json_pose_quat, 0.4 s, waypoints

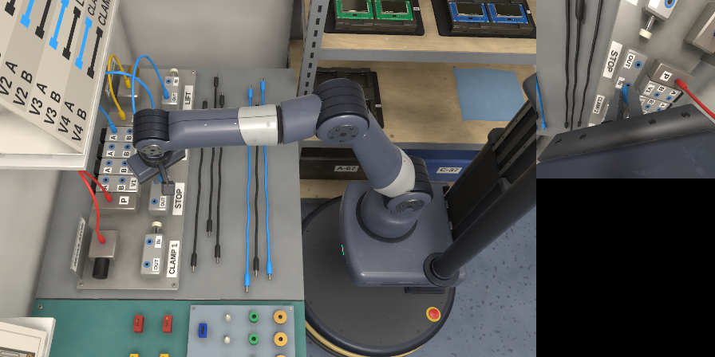R 628 11 103, 12 -14 -98, 78 62 0, 11. Base. Camera 426 545 1073, -4 -48 -88, -100 1 4
{"arm": {"position": [0.628, 0.011, 0.103], "rotation": [0.083, 0.434, 0.896, -0.038], "gripper": 0.011}, "base": [0.000, 0.000, 0.000]}

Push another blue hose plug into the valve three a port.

{"arm": {"position": [0.728, -0.070, 0.102], "rotation": [0.277, 0.352, 0.888, -0.103], "gripper": 0.000}}
